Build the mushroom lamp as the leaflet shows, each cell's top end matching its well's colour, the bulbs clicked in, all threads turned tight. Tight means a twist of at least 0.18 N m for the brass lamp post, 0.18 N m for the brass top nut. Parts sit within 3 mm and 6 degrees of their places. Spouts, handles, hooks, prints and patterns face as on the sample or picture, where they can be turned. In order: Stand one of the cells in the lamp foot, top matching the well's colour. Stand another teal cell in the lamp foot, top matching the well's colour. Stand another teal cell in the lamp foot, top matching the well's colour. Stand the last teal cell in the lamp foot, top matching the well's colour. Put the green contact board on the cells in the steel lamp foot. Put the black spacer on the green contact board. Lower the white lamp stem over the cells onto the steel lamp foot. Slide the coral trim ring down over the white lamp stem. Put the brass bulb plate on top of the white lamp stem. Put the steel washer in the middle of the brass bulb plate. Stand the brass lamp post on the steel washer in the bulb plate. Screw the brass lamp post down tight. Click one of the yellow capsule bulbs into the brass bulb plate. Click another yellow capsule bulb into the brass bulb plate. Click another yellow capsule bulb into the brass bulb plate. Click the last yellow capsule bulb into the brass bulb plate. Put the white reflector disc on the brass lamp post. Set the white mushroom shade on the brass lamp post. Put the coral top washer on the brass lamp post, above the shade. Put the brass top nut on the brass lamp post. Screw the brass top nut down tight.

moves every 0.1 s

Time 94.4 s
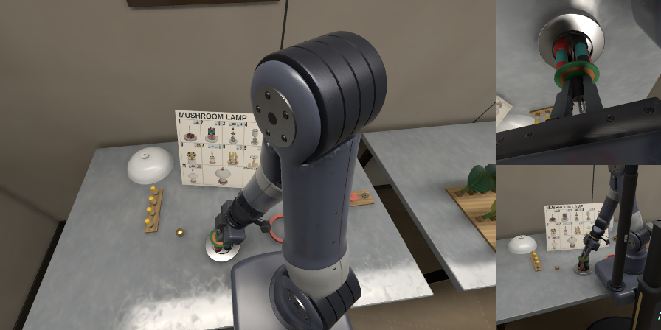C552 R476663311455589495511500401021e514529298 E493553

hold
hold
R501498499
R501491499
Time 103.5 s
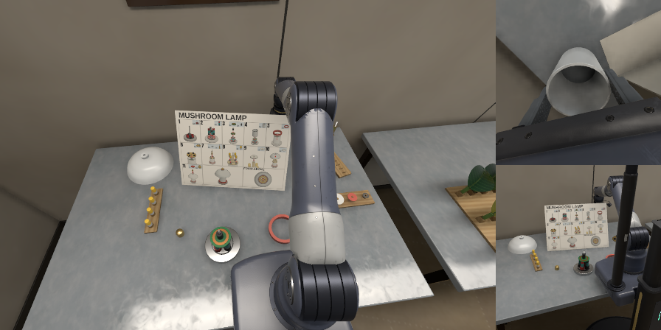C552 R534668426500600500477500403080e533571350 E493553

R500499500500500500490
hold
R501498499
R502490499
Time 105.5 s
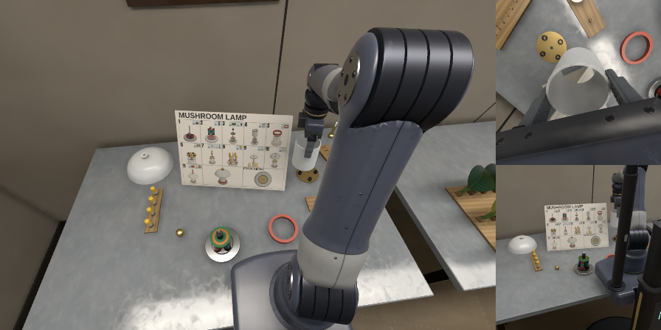C552 R547631371503600491482492402080e537530306 E493553

R470501456503499499500
R466502461503500500500
R461503464
R458503468501500501500
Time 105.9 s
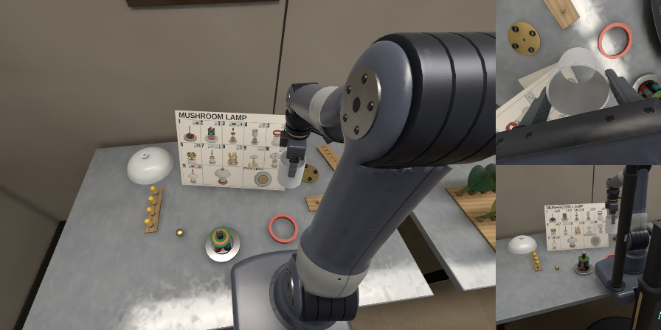C552 R531632354504600495482496402080e532525290 E493553

R455502471502501501500
R454500473
R454499474501501502500
R454497474501502502500
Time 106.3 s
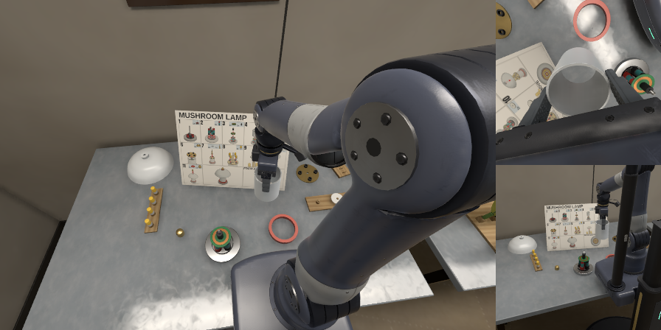C552 R511632343503600498480498402080e530523280 E493553

R455495472501502502500
R457493470
R459492466500501501500
R461492463500502501500
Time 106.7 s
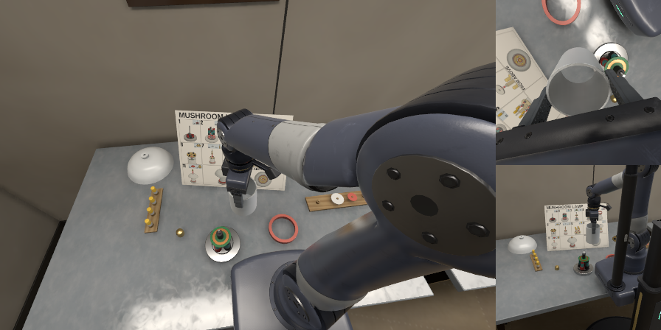C552 R493630329502600499478499402080e531522273 E493553

R463492462501502502500
R466496461
R470502462500501501500
R479511474
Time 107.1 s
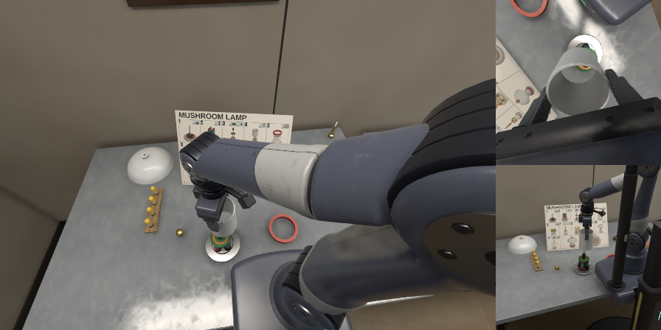C552 R479629313500600501477501403080e534522270 E493553

R488519486
R496524496
R499525499
R500523500
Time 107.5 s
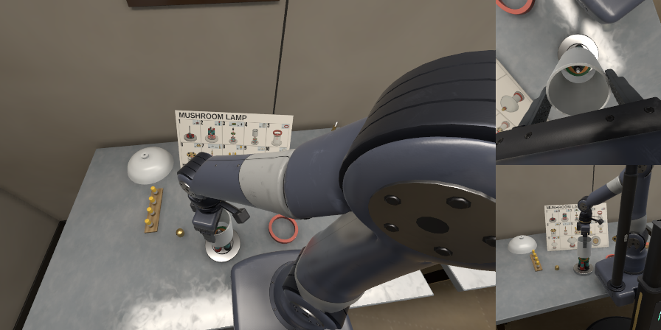C552 R477640311500600500476500403080e528523274 E493553

R500519501
R501511501
hold
hold
hold
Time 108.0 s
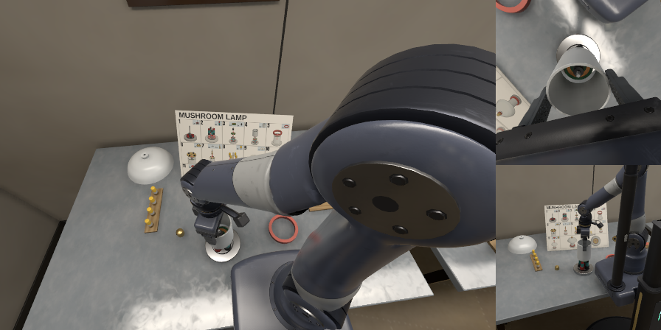C552 R477644311500600500476500403080e524523277 E493553

hold
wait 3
R501508501
R501517501
R501523500
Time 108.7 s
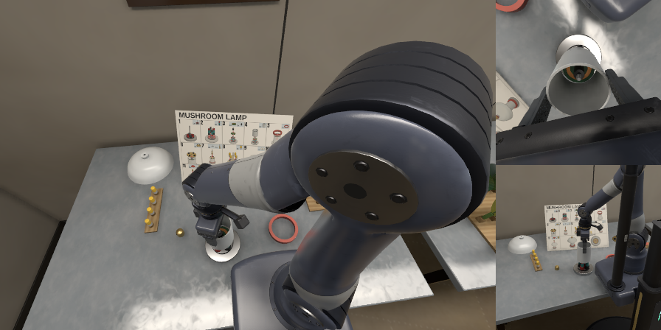C552 R477649311500600500476500403080e521524279 E493553

R501524499
R501524500
R501522500
R501517500
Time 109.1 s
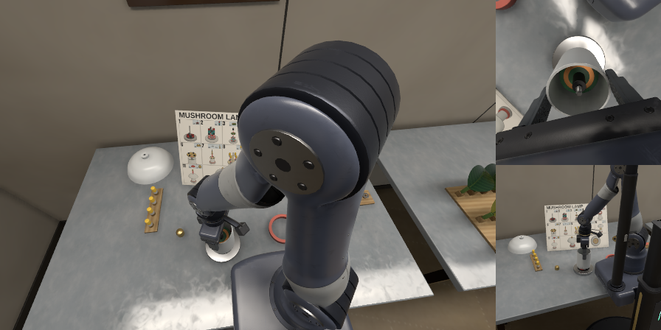C552 R478659311500600500476500403080e512526286 E493553

R501512500
R501509500
R501507500
R501504500
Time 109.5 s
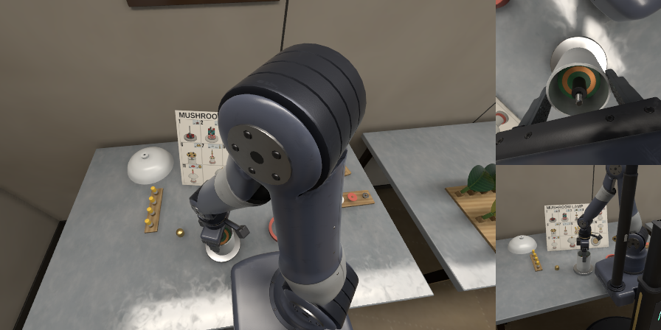C552 R477663311500600500476500403080e508528289 E493553

hold
hold
R501502500500500500510
R501502500500500500509
hold
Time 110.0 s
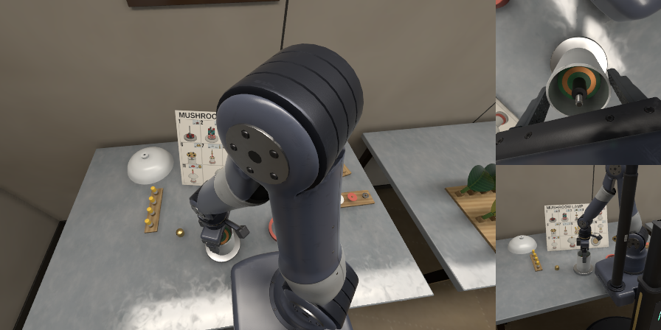C552 R478663311500600500476500403090e507528289 E493553

R500499500
R500495500
R501488500
R501481500
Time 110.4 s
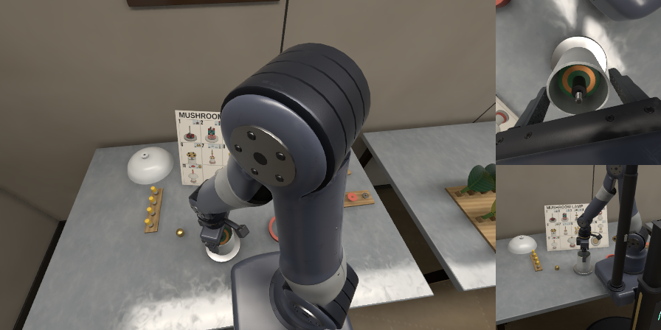C552 R478661311500600500476500403089e509527288 E493553

R501476500
R501476500
R501480500
R501487500
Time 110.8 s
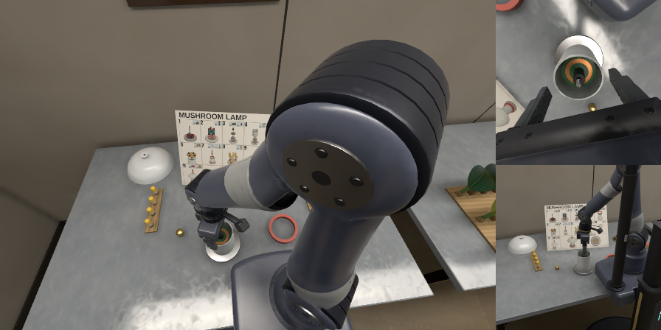C552 R477652311500600500476500403089e518524282 E493553

hold
hold
hold
R510494502497502496521
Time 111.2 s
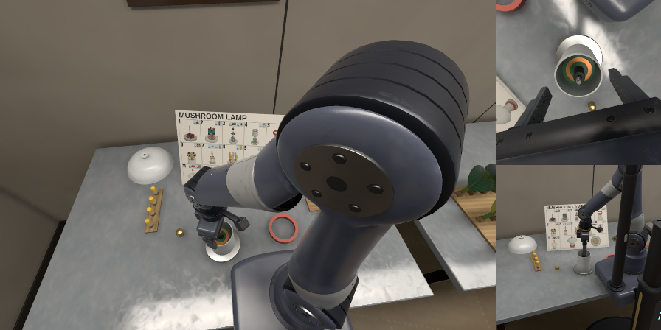C552 R477650311500600500476500403089e519524281 E493553

R520488504495504492500
R529485506493505489500
R534485507492506486500
R535487509492506485500
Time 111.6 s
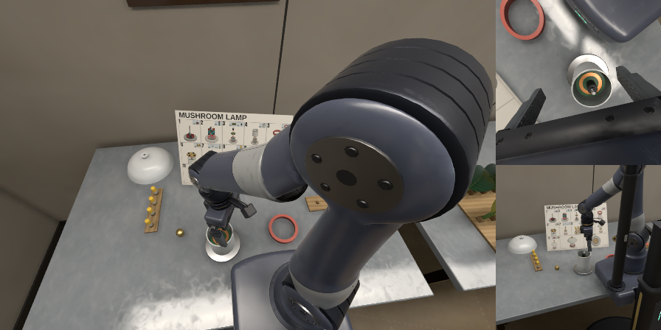C552 R488645313515598489469494405110e521524281 E493553

R536492509492506484500
R537499508492506484500
R536505508493506484500
R536512508493506483500
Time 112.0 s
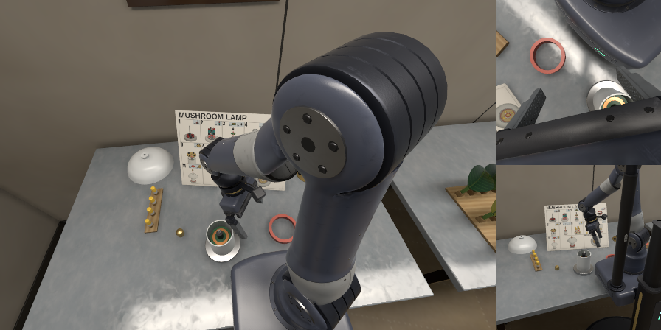C552 R504644317535590476459492409110e518526289 E493553

R535519509494506483500
R534527509494505484500
R535532508494505484500
R534536508495504484500
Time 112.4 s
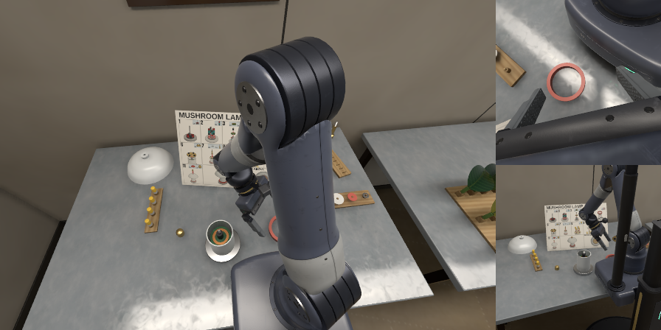C552 R519655320553576463449494414110e508535309 E493553

R531537508496503485500
R526534507496503487500
R520527505497502490500
R511515502499501494500
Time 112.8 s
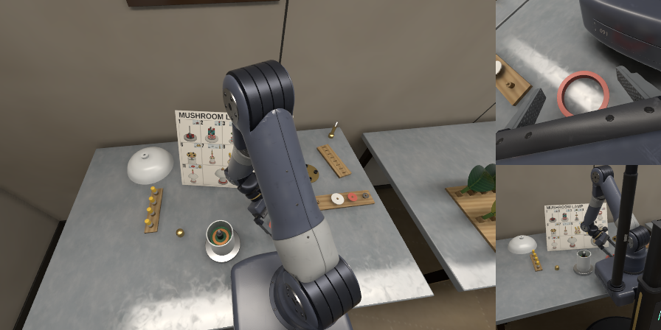C552 R530669323565562456445498417110e502551329 E493553

R504504500
hold
hold
R501509499
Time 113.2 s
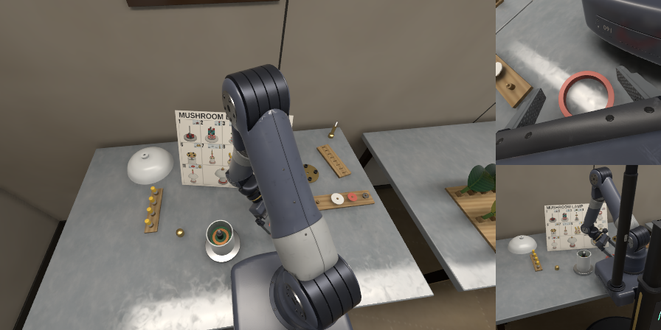C552 R531670323566561456444500417110e502553331 E493553

R501519499
R501525500
R501525500
R501520499
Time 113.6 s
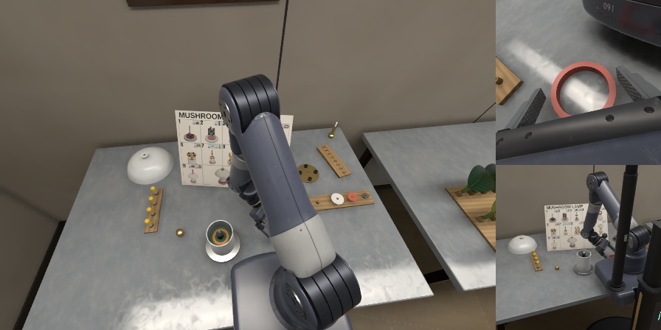C552 R532680323566560456444500417110e499561336 E493553

R500514499
R500507499
hold
hold
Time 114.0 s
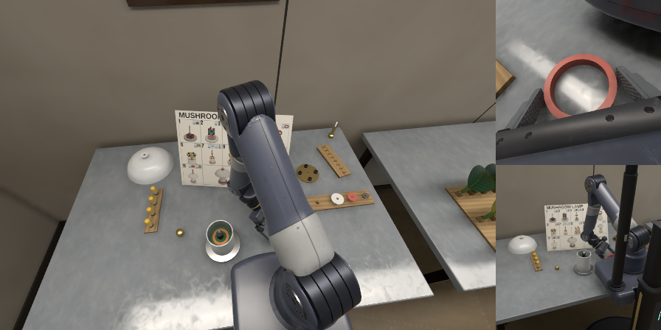C552 R531684323566561456444500417110e498564338 E493553

hold
R501500500500500500460
R501500500500500500460
R501500499500500500460
R501500499500500501490
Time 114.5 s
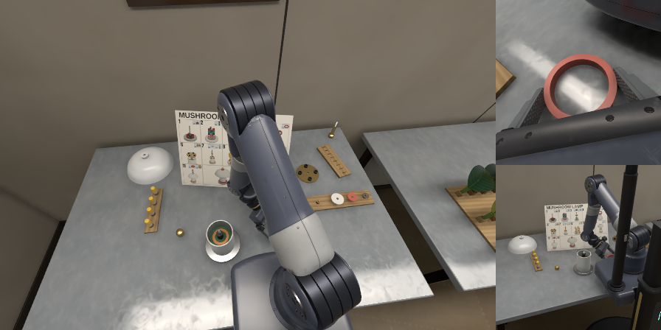C552 R531684323566561456444500417102e498565338 E493553

R500500499500500501490
R500500499500500500490
R501498500
R500491500
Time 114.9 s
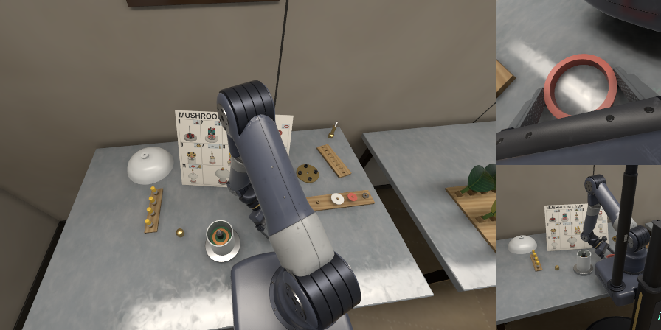C552 R531684323566561456444500417102e498564338 E493553

R498481499
R489470496
R480462494
R475457493
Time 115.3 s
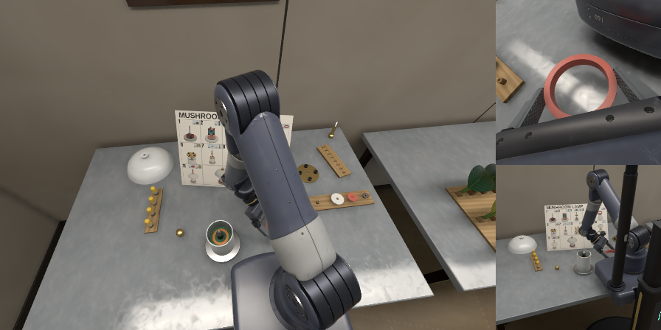C552 R526672322566561456445500417102e498554330 E493553

R474457492
R471457492
R469459492
R466461491
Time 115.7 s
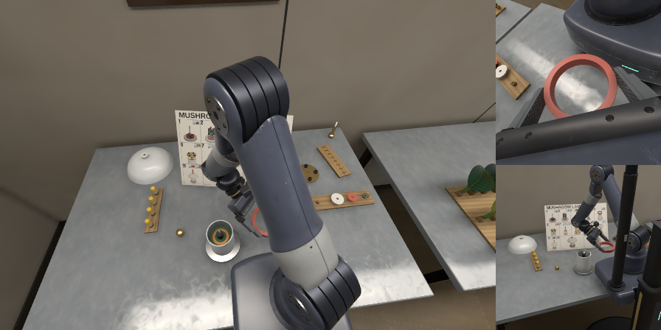C552 R514654319566561456445500417102e498542315 E493553

R463466490
R459474489
R455483488
R452495487
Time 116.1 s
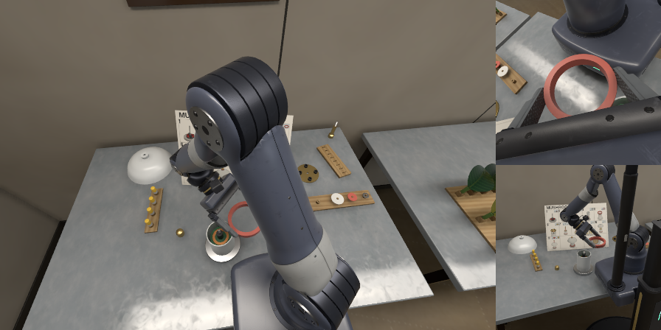C552 R496642315566561456445500417102e495539305 E493553

R453506488
R463515490
R475520493
R488521497
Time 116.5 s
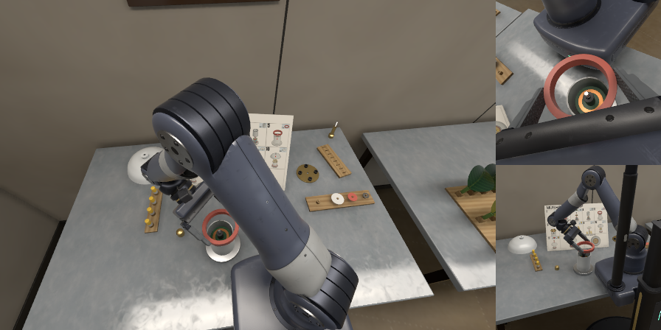C552 R479647310566560456445500417102e484545305 E493553

R497519499
R501511500
hold
R501500500
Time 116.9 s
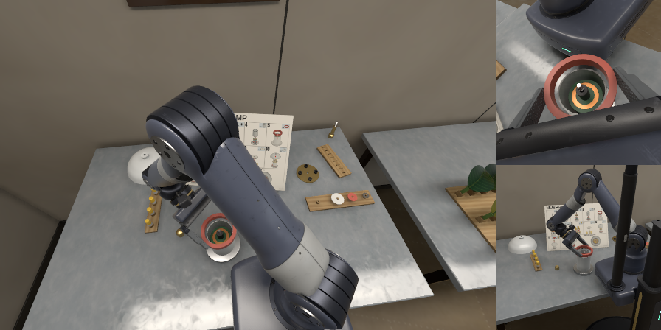C552 R478652310566561456444500417102e481548307 E493553

hold
R501500500
R501503500
R501506499
R501507499
R501506500
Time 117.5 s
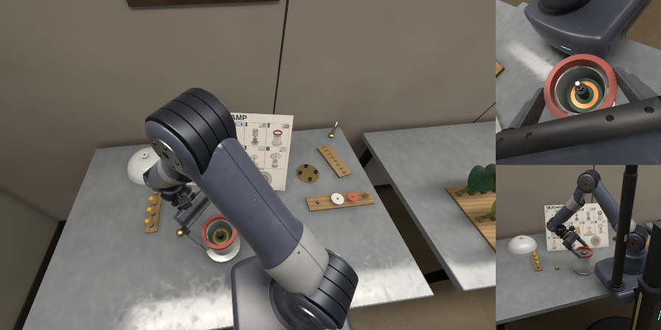C552 R478654310566561456444500417102e480550308 E493553

R501503500
hold
hold
hold
R501507500
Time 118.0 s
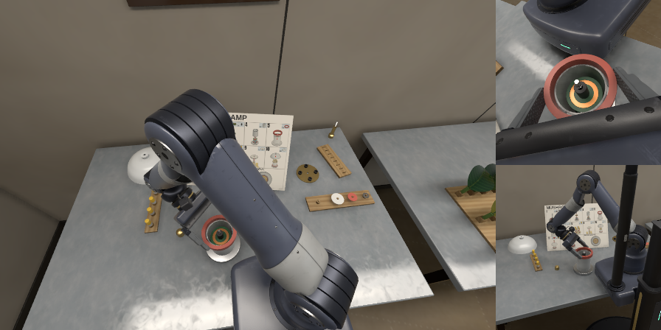C552 R478655310566561456444500417102e479550308 E493553

R501516500
R501521500
R501521500
R501521500
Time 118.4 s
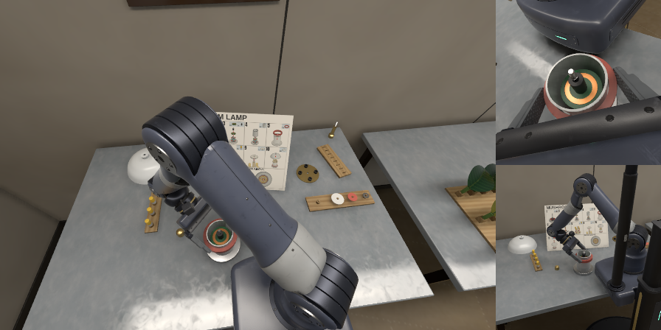C552 R478664310566561456444500417102e476555311 E493553

R501522499
R501522500
R501521500
R501520500
